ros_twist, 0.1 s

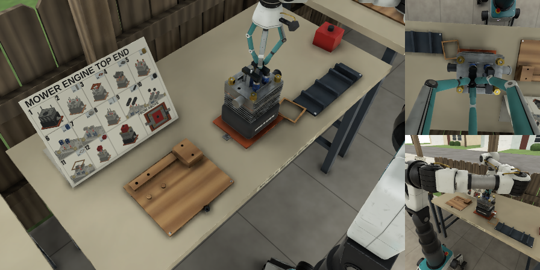R 507 -313 251, 0 0 -100, 55 83 0, 11, tips 0 -12 199, 11 6 199, -10 7 199. Base. Camera 66 477 1024, 40 -47 -79, -76 -65 0

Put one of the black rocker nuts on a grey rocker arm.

twist: {linear: {x: 0.000, y: 0.000, z: 0.000}, angular: {x: 0.00, y: 0.00, z: -2.11}}
gripper: {position: 0.000}
thumb: {thumb_x: 0.000, thumb_y: 0.000, thumb_z: 0.000}
index: {index_x: 0.000, index_y: 0.000, index_z: 0.000}
middle: {middle_x: 0.000, middle_y: 0.000, middle_z: 0.000}
cmd_vel: {linear: {x: 0.000, y: 0.000}, angular: {z: 0.00}}
